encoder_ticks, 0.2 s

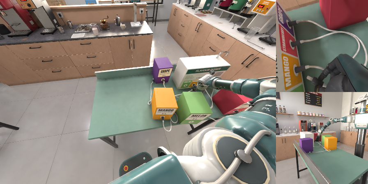R joints 83 88 -124 76 -107 39 -19, 393 -676 66, 68 -5 -73, -64 -53 -56, 3, tips 16 34 124, 16 58 124, 7 45 63, -10 43 56, -22 42 51. Torso joints 836. Base. Camera 119 -37 690, 56 -24 -80, -40 -92 0
2998,3050,637,2911,826,2495,1837,3,16,34,124,16,58,124,7,45,63,-10,43,56,-22,42,51,836,0,0,2048

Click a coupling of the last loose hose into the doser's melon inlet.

2971,3077,632,2874,988,2362,1579,0,18,63,111,21,32,111,7,45,63,-11,42,56,-21,42,51,836,0,0,2048
